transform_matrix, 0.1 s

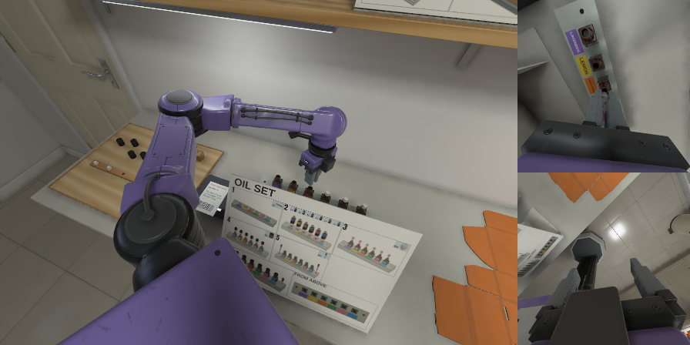R 311 -280 1241, 0 0 -100, 0 -100 0, 94. L 485 305 1000, -1 0 -100, 100 1 -1, 11. Base. Head 53 50. Camera 98 61 1538, 39 51 -77, 80 -60 0
right matrix: 1.000 0.000 0.000 0.311 0.000 -1.000 0.000 -0.280 0.000 0.000 -1.000 1.241; gripper: 0.094
left matrix: -0.010 1.000 -0.008 0.485 1.000 0.010 0.000 0.305 0.000 -0.008 -1.000 1.000; gripper: 0.011
base: 0.000 0.000 0.000
head: 0.926 0.872

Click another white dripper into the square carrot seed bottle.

right matrix: 1.000 0.000 0.000 0.310 0.000 -1.000 0.001 -0.280 0.000 -0.001 -1.000 1.242
left matrix: -0.010 1.000 -0.001 0.488 1.000 0.010 -0.003 0.302 -0.003 -0.001 -1.000 0.989; gripper: 0.000
head: 0.925 0.872
